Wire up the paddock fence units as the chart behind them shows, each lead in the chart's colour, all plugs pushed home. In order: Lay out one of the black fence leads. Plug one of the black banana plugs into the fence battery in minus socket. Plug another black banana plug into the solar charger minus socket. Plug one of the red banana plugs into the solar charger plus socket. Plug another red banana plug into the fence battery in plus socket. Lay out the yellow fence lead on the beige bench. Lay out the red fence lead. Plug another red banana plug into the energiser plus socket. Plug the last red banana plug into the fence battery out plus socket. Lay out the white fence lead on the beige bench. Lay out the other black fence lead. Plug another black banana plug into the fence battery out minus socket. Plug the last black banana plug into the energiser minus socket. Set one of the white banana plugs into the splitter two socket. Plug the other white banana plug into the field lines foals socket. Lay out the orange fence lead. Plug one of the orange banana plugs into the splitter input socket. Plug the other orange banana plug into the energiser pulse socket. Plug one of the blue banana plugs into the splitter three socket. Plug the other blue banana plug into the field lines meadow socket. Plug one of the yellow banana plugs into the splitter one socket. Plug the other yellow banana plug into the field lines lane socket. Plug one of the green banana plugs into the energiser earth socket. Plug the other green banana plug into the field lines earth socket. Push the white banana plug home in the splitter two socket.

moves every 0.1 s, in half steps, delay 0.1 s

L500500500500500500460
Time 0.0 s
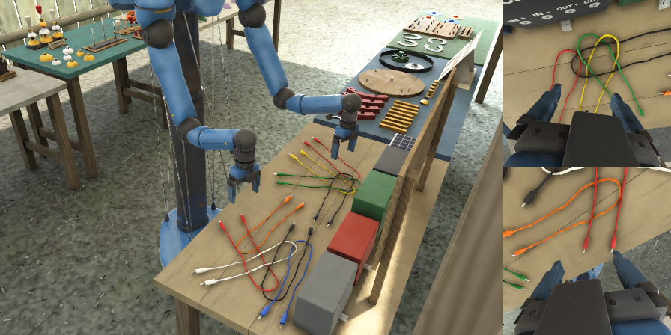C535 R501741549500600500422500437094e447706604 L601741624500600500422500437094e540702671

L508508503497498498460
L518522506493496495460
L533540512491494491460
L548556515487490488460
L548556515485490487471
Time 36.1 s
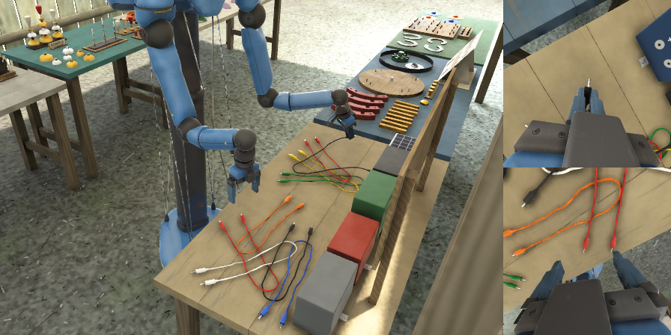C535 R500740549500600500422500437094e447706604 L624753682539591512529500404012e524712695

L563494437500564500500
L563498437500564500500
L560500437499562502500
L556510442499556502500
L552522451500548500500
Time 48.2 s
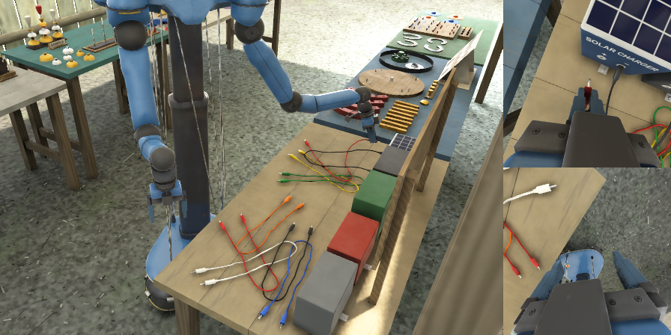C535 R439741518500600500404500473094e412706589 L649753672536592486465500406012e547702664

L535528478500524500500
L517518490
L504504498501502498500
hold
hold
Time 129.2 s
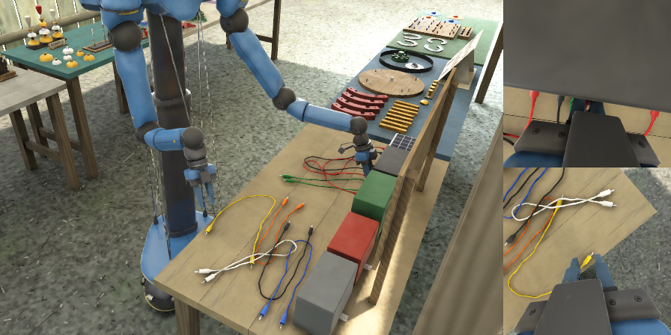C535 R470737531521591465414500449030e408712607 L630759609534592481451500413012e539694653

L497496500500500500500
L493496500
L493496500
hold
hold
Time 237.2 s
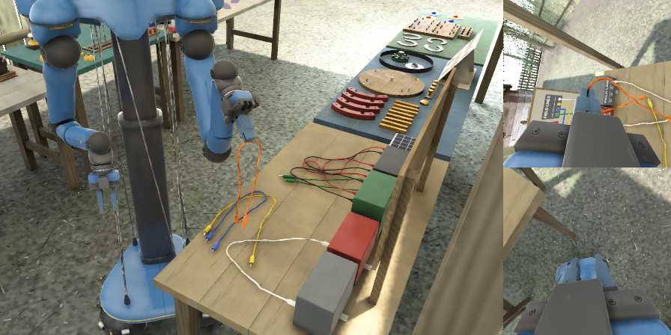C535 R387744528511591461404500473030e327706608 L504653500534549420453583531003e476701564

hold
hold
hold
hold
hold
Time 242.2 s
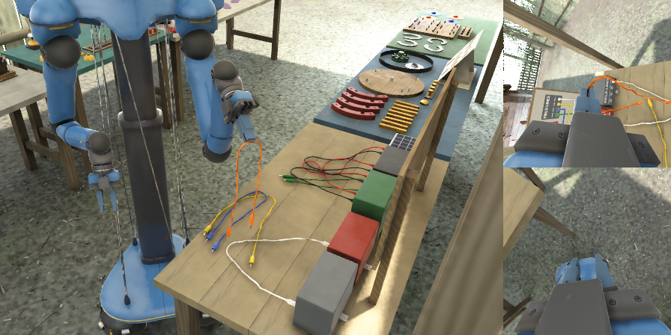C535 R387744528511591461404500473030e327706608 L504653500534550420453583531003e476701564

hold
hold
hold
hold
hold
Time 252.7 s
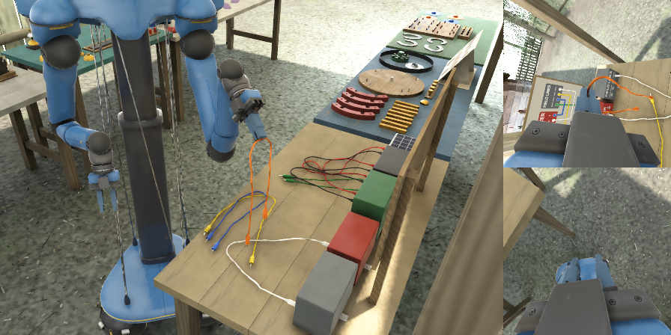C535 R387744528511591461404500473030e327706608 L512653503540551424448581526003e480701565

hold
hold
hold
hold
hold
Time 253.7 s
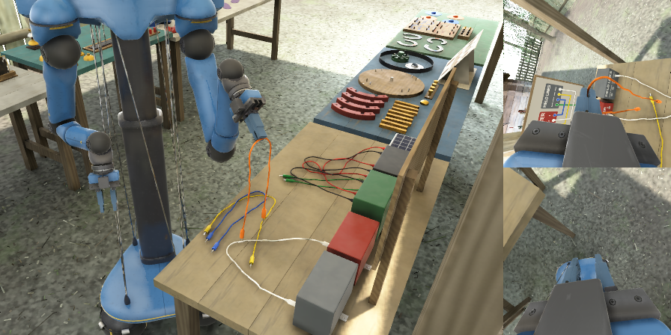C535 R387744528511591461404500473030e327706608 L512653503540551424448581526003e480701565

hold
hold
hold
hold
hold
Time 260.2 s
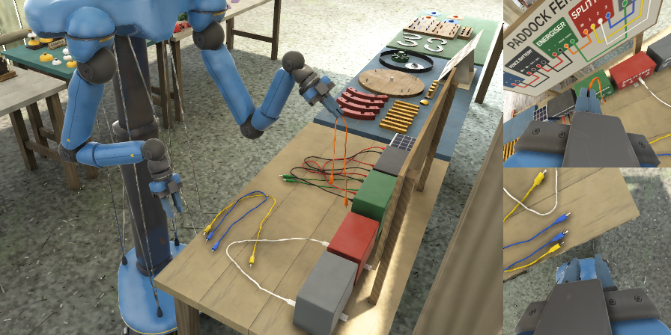C535 R444744526529591471430500429030e352706565 L576669564567562460426551456003e502704607

L421578476500506517500
L420578475500506520500
L421578473501504523500
L421578473503504524500
L418578473504506522500
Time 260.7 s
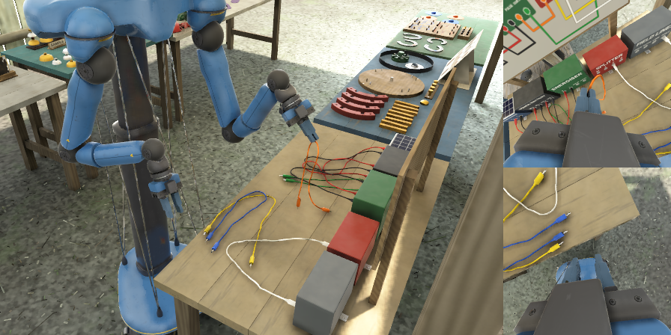C535 R443744526529591471430500429030e352706565 L557688557554572458417538459003e488710612

L418578473502506521500
L418578473500504517500
L418578473498504516500
L418578473495506514500
L420578475492506511500
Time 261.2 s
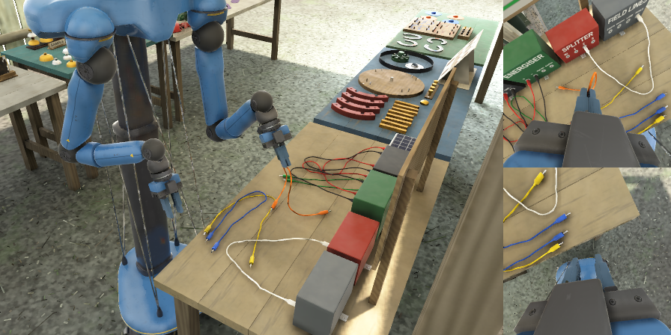C535 R444744526529591471430500429030e352706565 L535710550539581457410523463003e472714621

L420576475492504511500
L418576473492504511500
L419578472492506511500
L419578472493506513500
L420578475493504513500
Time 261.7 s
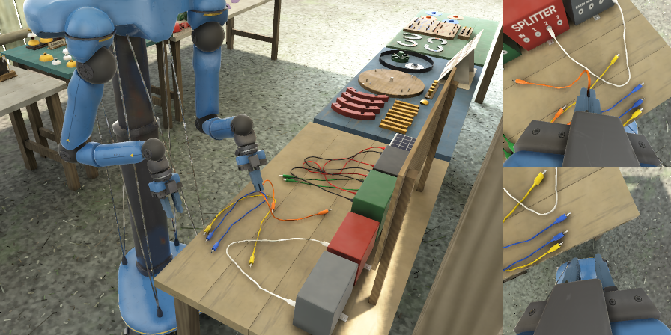C535 R443744526529591471430500429030e352706565 L510734542527582449406510466003e460714639

L420578475492504514500
L421576473494506515500
L421574473497506515500
L431566476496504512500
L442556478497504510500
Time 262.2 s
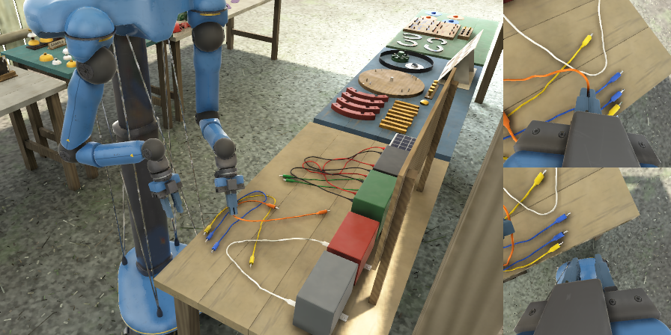C535 R444744526529591471430500429030e352706565 L490753536515582445405497469003e461714645

L456542483499504509500
L468528490498502506527
L483514496
hold
hold
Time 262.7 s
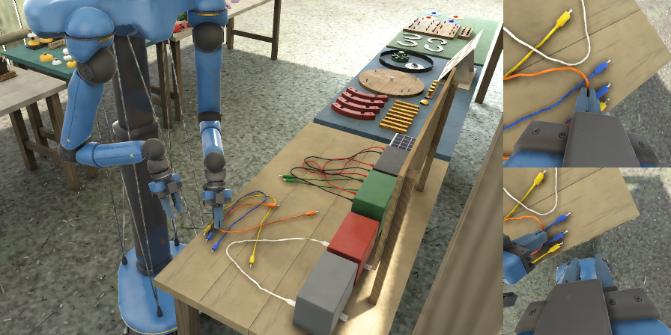C535 R444744526529591471430500429030e352706565 L479764532509582443405491471006e463714644

hold
hold
hold
hold
L504478501503490500500
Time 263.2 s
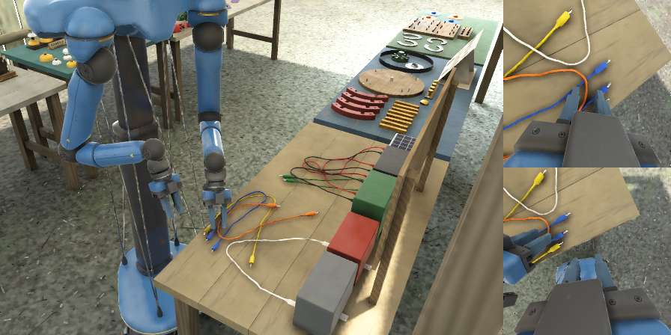C535 R444744526529591471430500429030e352706565 L479764532509582443405491471030e462714644

L514458505506478499500
L548458515507462500500
L587468526507448500500
L613478534507444500500
L622486539509442501500
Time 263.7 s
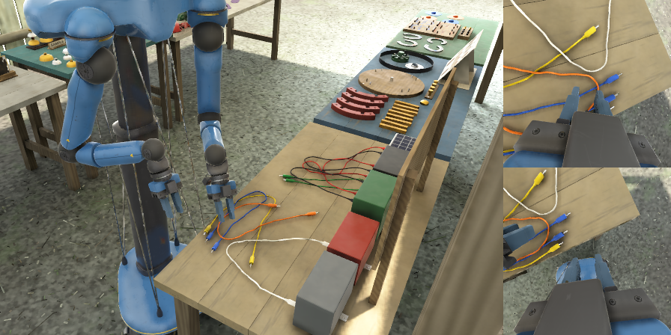C535 R443744526529591471430500429030e352706565 L490755535523584452416492447030e463714642

L626492541508440503500
L626496541506440502500
L623498541506442502500
L623500541508442503500
L623502541507440505500
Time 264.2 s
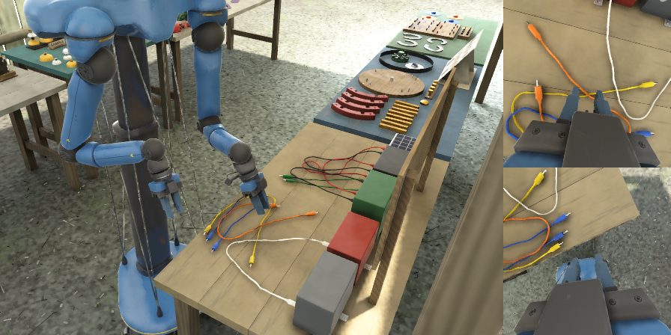C535 R443744526529591471430500429030e352706565 L523753546541588475456495410030e464715631

L620504542507440505500
L619504541505442506500
L614504540504444505500
L598504535502450504500
L573504525502462504500
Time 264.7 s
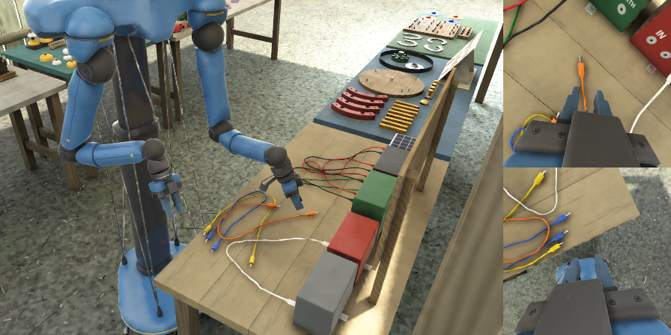C535 R444744526529591471430500429030e352706565 L555754557542591503510499400030e478713615

L541500515502480501500
hold
hold
L497500500500500500500
L500504500
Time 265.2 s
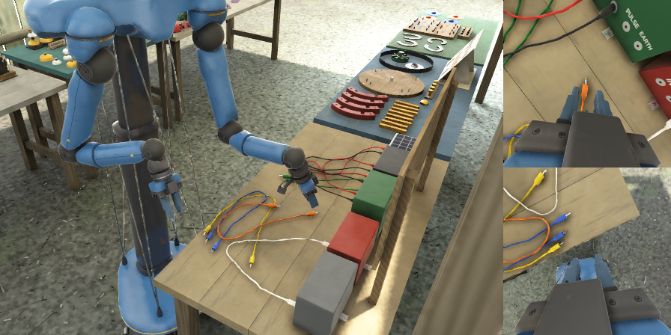C535 R444744526529591471430500429030e352706565 L565755560539591511527500404030e486710610

L500520500500498500500
L502538501
L502548501500498500500
L500550503500496500500
L499544502
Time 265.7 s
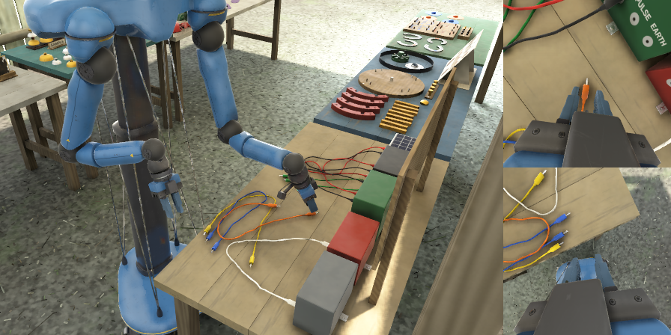C535 R444744526529591471430500429030e352706565 L566763561539591512529500404030e486710610

L500534500500500500470
L500518500
hold
L500502500
hold
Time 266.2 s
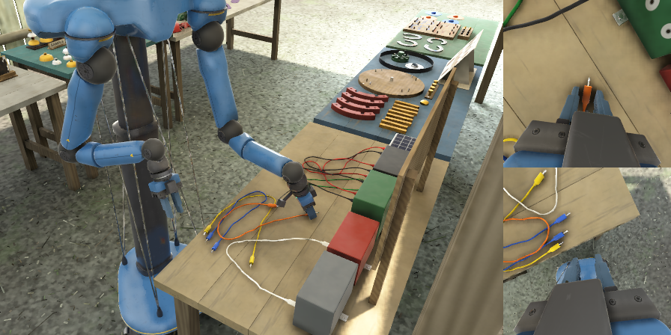C535 R443744526529591471430500429030e352706565 L566769561539591512530500405031e486710609

hold
hold
hold
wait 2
L491480499500504500500
L486456492500512500500
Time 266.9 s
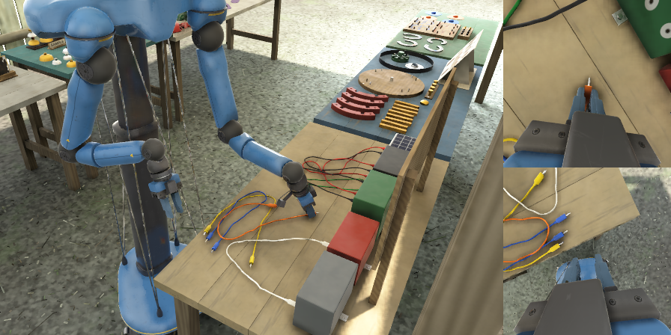C535 R443744526529591471430500429030e352706565 L565769561539591512529500404012e486710609

L489434475500528500500
L497426453500544503500
L519446432500556503500
L541474416500566503500
L553498412499568502500
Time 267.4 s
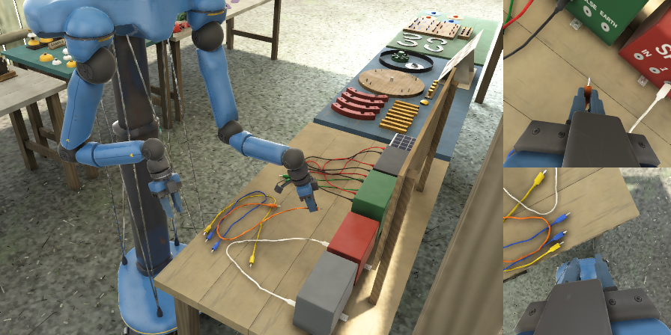C535 R443744526529591471430500429030e352706565 L566754549539592497492500400012e486709608

L557510420499562502500
L549522442500544500500
L537526465498528499500
L519518487
L506506499500504500500
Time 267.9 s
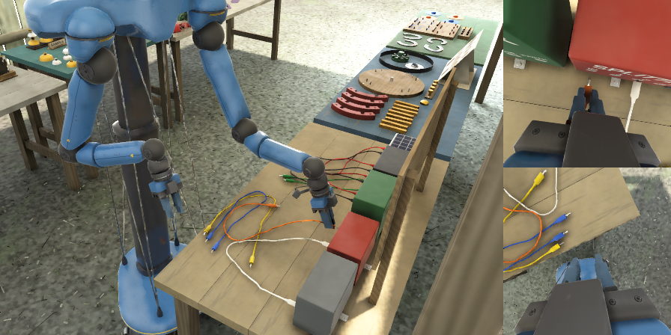C535 R444744526529591471430500429030e352706565 L579758532534592481451500413012e499702598

hold
hold
L505500493
L513500489500498500500
L517498487
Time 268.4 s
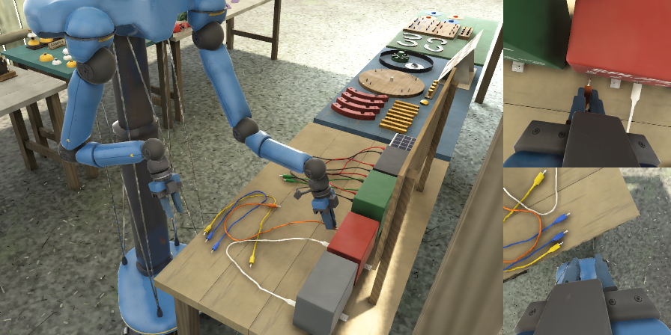C535 R443744526529591471430500429030e352706565 L580758531534592481451500413012e501700596

L517498490
L521498488498500499500
L526500484497502498500
L527498483496500495500
L527498483496500495500
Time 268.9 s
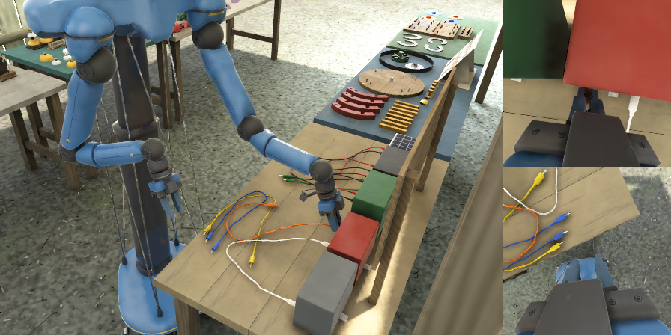C535 R443744526529591471430500429030e352706565 L584758529534592481451500413012e506696593

L526498484
L523498485
L510498493498500496500
L497498500498500499500
L494500501
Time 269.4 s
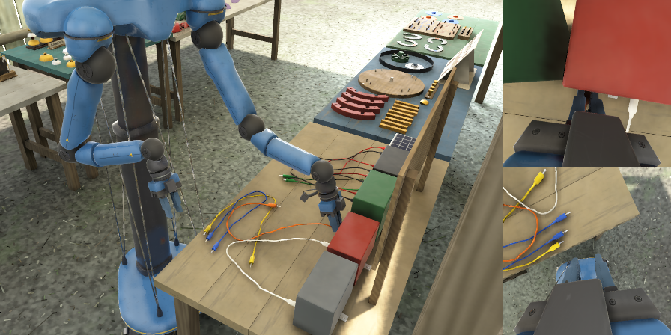C535 R443744526529591471430500429030e351706565 L585758529534592481451500413012e506695593

hold
hold
hold
L496500499500500500518
hold
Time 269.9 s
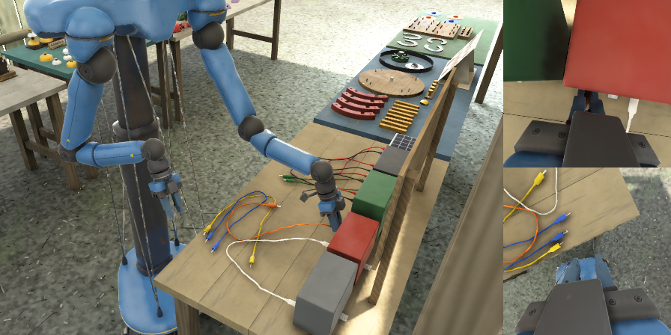C535 R444744526529591471430500429030e352706565 L584758529534592481451500413012e505697593

hold
hold
hold
hold
L500496500
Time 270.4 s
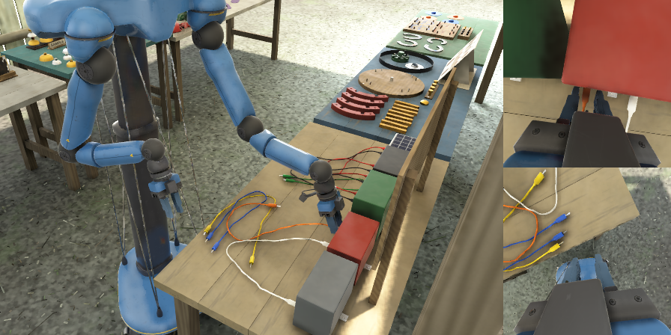C535 R443744526529591471430500429030e352706565 L584758529534592481451500413030e505697594

L497480505500498500500
L487462511500494500500
L463458528500488500500
L439464545500486500500
L423480560500486500500
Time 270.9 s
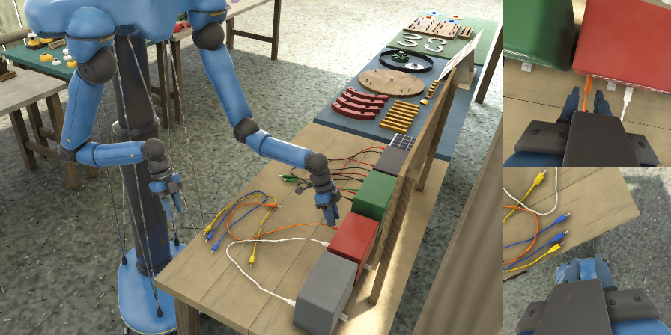C535 R444744526529591472430500429030e352706565 L578751533535592483457500410030e501700597

L414494569501486498500
L410504571501486498500
L408508570500486500500
L410512571500486500500
L408514570500486500500
